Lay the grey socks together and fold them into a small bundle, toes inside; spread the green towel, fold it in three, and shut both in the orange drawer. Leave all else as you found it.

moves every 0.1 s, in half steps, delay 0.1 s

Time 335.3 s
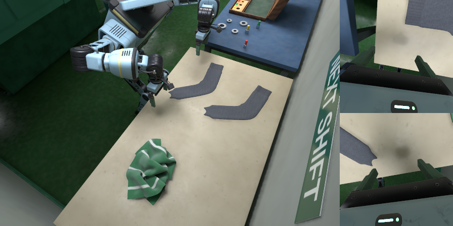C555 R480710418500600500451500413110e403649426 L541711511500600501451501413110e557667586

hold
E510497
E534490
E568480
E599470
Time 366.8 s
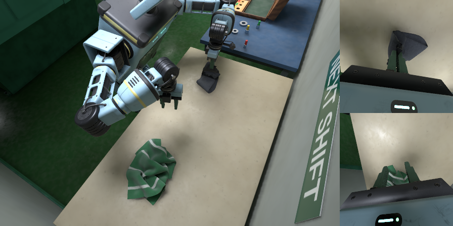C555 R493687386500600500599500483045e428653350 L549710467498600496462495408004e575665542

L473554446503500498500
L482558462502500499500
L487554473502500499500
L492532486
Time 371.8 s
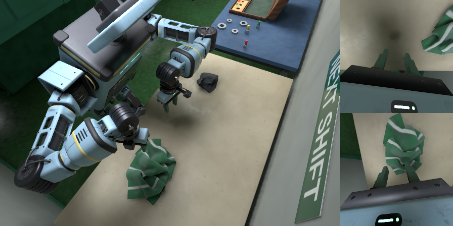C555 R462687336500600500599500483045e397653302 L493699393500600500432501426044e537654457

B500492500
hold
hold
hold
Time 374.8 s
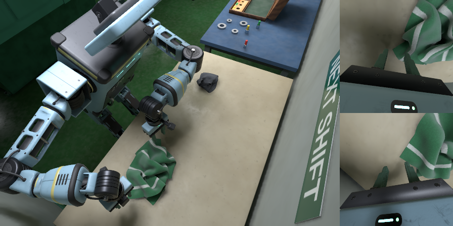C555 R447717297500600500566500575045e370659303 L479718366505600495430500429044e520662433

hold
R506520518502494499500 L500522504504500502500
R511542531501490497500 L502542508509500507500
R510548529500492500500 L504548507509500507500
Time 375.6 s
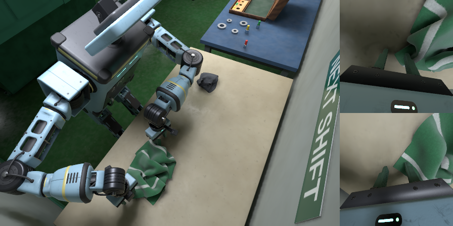C555 R449728303500600500562500579045e372662303 L479729368500600500430500429044e519669434

hold
hold
R499510498
hold
hold
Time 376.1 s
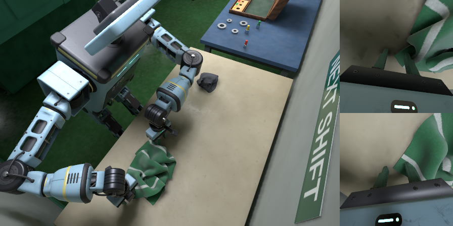C555 R449729303501600501562499579045e372662303 L479729368500600499430499429044e519670434

R504510502498500501460e508496498 L497510495503500498460
R508508509498500501460 L492510491503500498460
R508508509499500503463 L489510490502500499460
R508506509 L492508491
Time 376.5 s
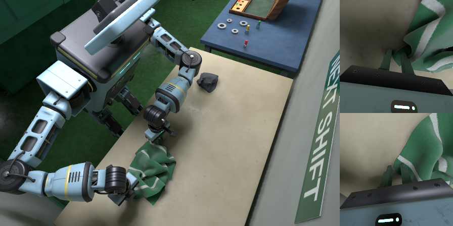C555 R450729304502600500561499579015e373661303 L478729366499600499430499429019e518669433

R508506509 L492506491
R508506509 L492506491
R504506507
R502506503
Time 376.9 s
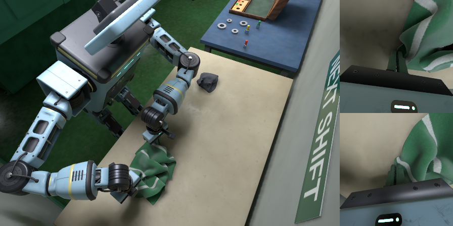C555 R452729306500600500562500579003e375662302 L476729364500600500430500429004e516670431

hold
hold
R497464495500516500500 L502464503502504499500
R494422490500532500500 L505422509502506499500e514452504
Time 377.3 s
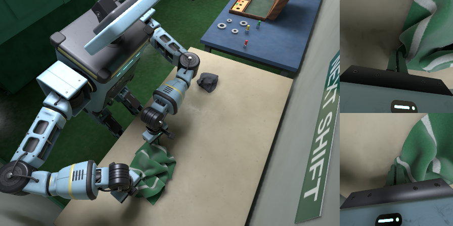C555 R452729306500600500562500578002e376662302 L476729364500600500429500429004e516669431

R492398486501540497500 L513398511499508498500e519438509
R489396490501542497500 L527394510497508499500e519444512
R487398494501546495500 L547396501496508498500e520444518
R485404497501548490500 L567404491495508496500e519446521
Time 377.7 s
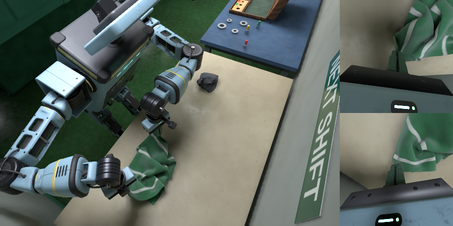C555 R450707304503600500583498556002e372658303 L480707366501600499425500433004e519659433

R482410501502546487500 L581410485494510497500e518452519
R480416502504546486500 L591414481493510495500e517450525
R480420505505546485500 L596416481493510495500
R481418504504546484500 L596414478490510494500
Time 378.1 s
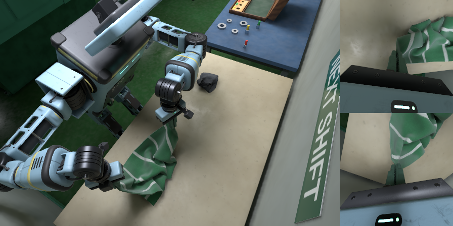C555 R446688304512599499596488524002e366654305 L499688363504600494421499439004e523648437

R480422505507546484500 L596420478491508493500
R480418505509544483500 L598416477491508493500
R482418508511546484500 L596418474489510493500
R484422516515548486500 L593420469485510490500
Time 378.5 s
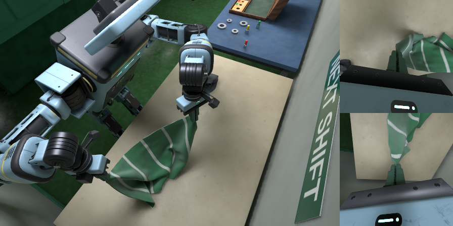C555 R442670305524597498597476490002e360651308 L520670358507599487417498444004e523638439

R489432537524548490500 L580430455477510484500
R497442558535546493500 L566440438466510478500
R503456577542544501500 L549456425459510473500e497488502
R509468590547542505500 L538466418453510472500
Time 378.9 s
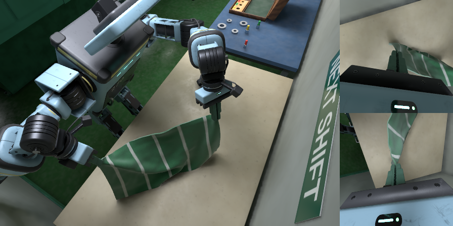C555 R440656314531595508585476452002e361650307 L536655347517593468413498450004e519631437

R512476595549538508500 L529472416451510471500
R511478598549538513500 L526474413451508471500
R511478598551536516500 L522478411450508469500
R511480598550536517500e517492497 L522478411449508468500
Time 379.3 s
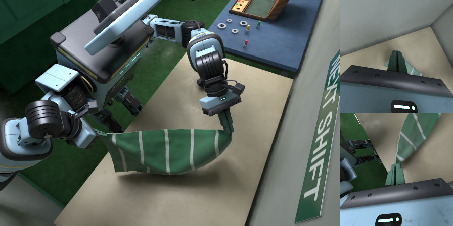C555 R442650335529591531567504426002e367649305 L543649329532571437410501456002e520633438

R512480600549534520500 L523478412449506468500
R511482593547532521500 L520480419452504470500
R508490558531520514500 L509490448470504480500
R502496520 L499496478
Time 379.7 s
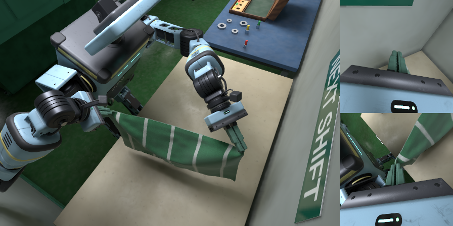C555 R444646354527581553545538419002e371648304 L548645312541539417409507458002e518640434

hold
R501500502503500501500
hold
R502502499
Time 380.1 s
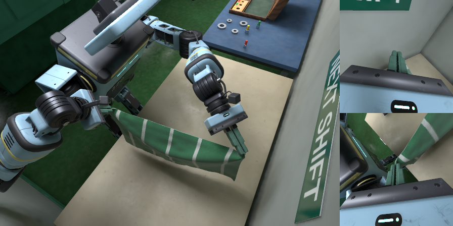C555 R444646355527579555543541420002e371648303 L547644311541536416409507459002e518641433

hold
hold
hold
R511532523500500504500 L511534523517500506500
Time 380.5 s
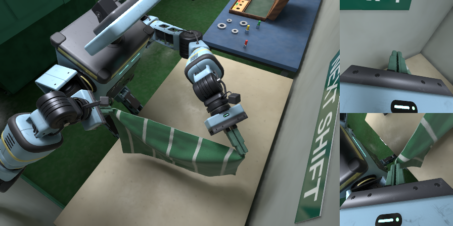C555 R444646355527579555544541420002e371648303 L547645311541536416409507459002e518641433

R523564547500498507500 L523568547536498514500e514494513
R529578557501496509500 L529582557545498518500
R530576559501498509500 L527580558545498518500
R529578562496498514500e569504483 L529582562541496515500
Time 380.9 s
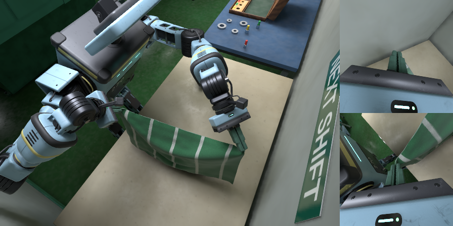C555 R449659365521580555543543421002e375649302 L552658321537560429409509459002e520641435

R532578567492496518500e599498484 L532580567539496514500
R536578574488494523500 L536578574536498514500
R537576576485494525500 L536578577533498513500
R537576576483496519500 L536576577530498512500
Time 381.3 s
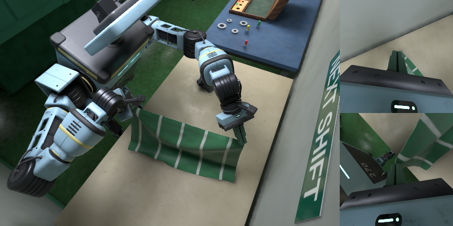C555 R456676380507586550539544419002e396650299 L559675335531580449409510460002e522644437

R537576576485498511500 L535578575529498513500
R535578575489500504500e619510533 L535580575525498511500
R532578571490502499500 L531582572522500510500
R532580571491502493500 L530582571521500508500
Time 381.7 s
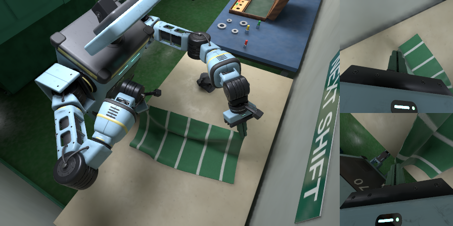C555 R463693396499591541537538415002e426652304 L566692352524591466408510461002e527650442

R533580571491504489500 L530584571519500509500
R531580570493504488500 L531582570518500510500e517530525
R531578570493504488500 L531580570518500510500e512528521
R532568567490502492500 L529570566515500510500e511528523
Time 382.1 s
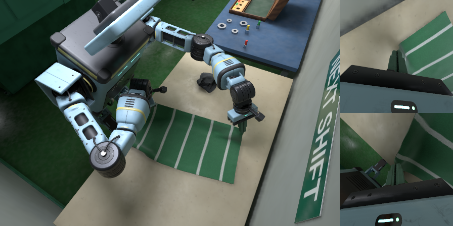C555 R469710411506593535538530413002e446658315 L573710367517596480408508462002e532658448

R530558563489502497500 L527562565514500508500e511526526
R529548562488500503500 L527548563511500507500
R526540561486500508500 L526540561510498506500
R525536559485500511500 L525536559509500507500
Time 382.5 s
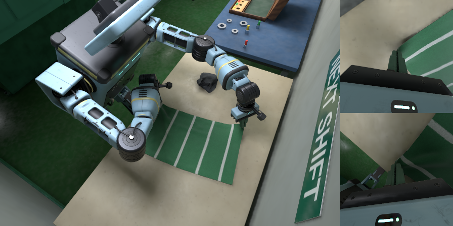C555 R475722425506596527538523410002e462665331 L579722381511599489407506463002e534663453

R523532556487500510500 L523532556509500507500
R515520533492500507500 L515518533
R506506510 L504506511
hold
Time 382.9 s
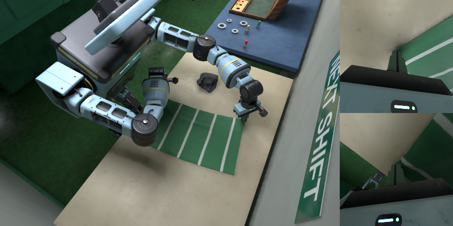C555 R479728434500598519537518409002e471667346 L583728390508599493407505462002e536666457

hold
hold
R499500503499500498540 L503500501500500500540
R498500504499500498540 L504498500500500500540
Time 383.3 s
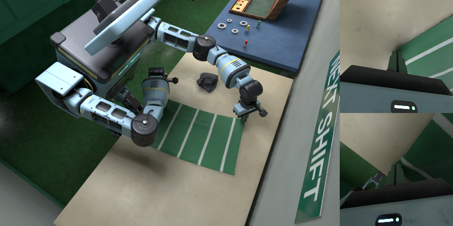C555 R479728434500598520537518409002e471667346 L583728390508599493407505463002e536666458

R496498509500500500540 L509496504498500497540
R496492516500500500527 L516492507497500495528
R494474517 L517474509496500498500
R498454508 L512454505497500499500
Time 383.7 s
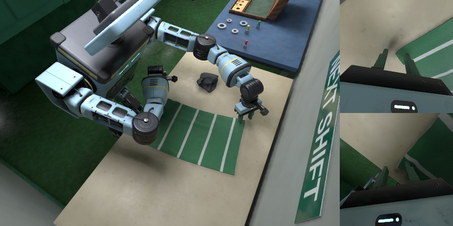C555 R478726436500598519537518409045e472667348 L585726391510599492408506462045e536666459

R510444478498500501500e497458483 L505446501
R526448445496500500500 L500452500501500502500
R540462418493500500500 L499472498499500503500
R548480404491498501500
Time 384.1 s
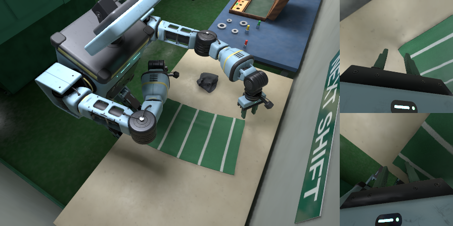C555 R482715429501598517537516409045e472660345 L586716391509599491408506462045e537661460

R552488398491498501500 L500504500499498503500
R553490397491500501500 L500504500497498502500
R553490397491500501500 L498502501497498502500
R552490398491500501500e462482455 L498502501
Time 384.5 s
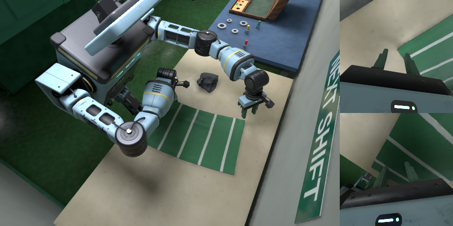C555 R493713408500599511538510408045e464656332 L586716391508599490408504461045e537661460

R552488398492500498500e467480464 L498502501498500501500
R553490397490500499500e469484467 L499502498497500502500
R551492396491500501500e477492476 L500502500498498504500
R553488397492500498500e480488482 L500498500497498502500
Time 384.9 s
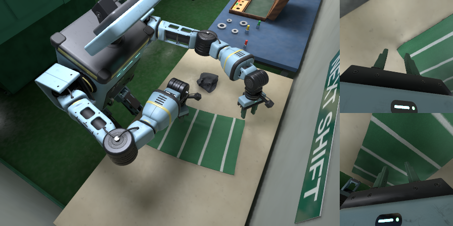C555 R505710386500600505538505408045e456653324 L586717391507599488408502461045e538662461

R557492399493500495500e481494483
R563494403497500490500e481500483 L500500500
R569504411503500482500e480510482
R576510416508500474500e477518481
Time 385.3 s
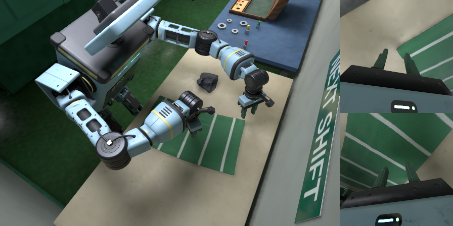C555 R518709364505600502538500408045e452652320 L586717391506599487408500460045e538662462

R582510418511500471500e482524485
R584510421512498470500e484528489
R585512423513498467500e489532493
R584510421513500467500e497532499
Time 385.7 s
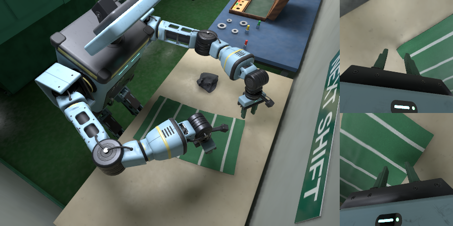C555 R535711347525596511539500408045e448657316 L586717391506599487408501460045e538662462

R584512421513500467500e506534506
R585512423511500468500
R579512428511500471500
R574508433512500472500 L500498500498500501500
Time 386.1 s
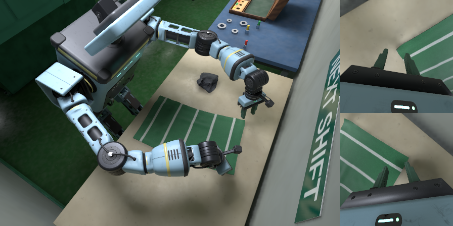C555 R553714330546587520540500408045e449664318 L586717391506599487408501460045e538662462

R553508453508500479500
R524504481
L500500500
hold
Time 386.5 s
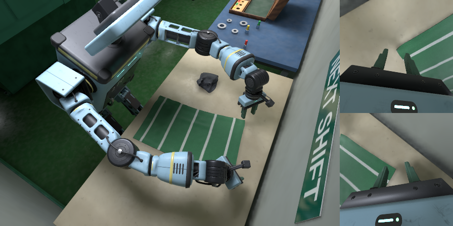C555 R561715322555580524540500408045e455668324 L586717391506599486408500460045e538662462

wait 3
R501500502
hold
hold
R502504503502500499500 L500504500
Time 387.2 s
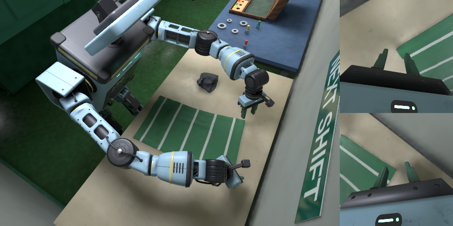C555 R561715322556580524540499408045e455669324 L586717391506599486408500460045e538662462

R508524514502496496500 L498522497
R513546522503492494500 L498542492500498500500
R512552521503492494500 L498548492e494516485
R508544514504494495500 L499544494
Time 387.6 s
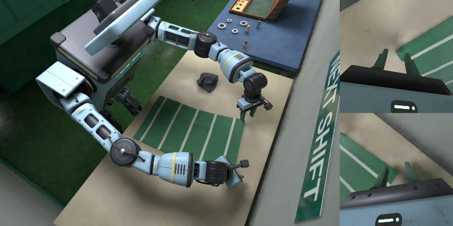C555 R563721325557578527543500410045e456672326 L585723390506599486409500459045e537664461

R504536507 L501534497
R502532503 L499532498
R500518500 L500518500
hold
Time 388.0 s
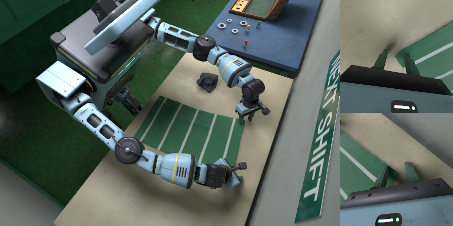C555 R564728327558576530545501411045e459676330 L585729389506599486409500459045e536667459

L501506502502500499500
R500508500498500501500
hold
hold
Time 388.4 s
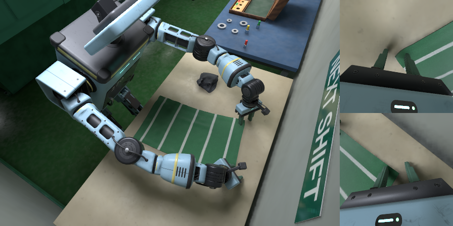C555 R564728327558576530545500411045e458676330 L585729390506599486409500459045e536668459

R498508504498500501460 L496506498500500500460
R494508510498500501460 L490506494500500500460
R493508511498500501464 L487506494502500499460
R492508510 L488506495502500499472
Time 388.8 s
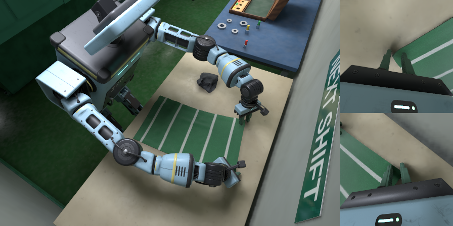C555 R563728328558576530545500411014e457677329 L583729389506599486409500460021e536668459

R492508510 L489506497
R492508510e487496486 L489508497
Re495494491
hold
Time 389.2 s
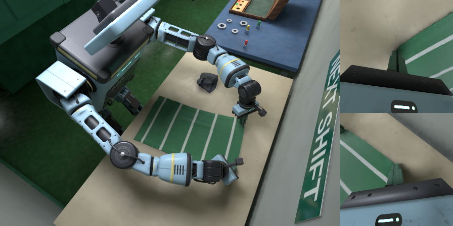C555 R562728331559576529545500411000e454677326 L581729388507599486409500459002e537668460

R498508501 L498506501501500502500
hold
R498504501499500503540
R499484498499500503540
R501462495501500502540
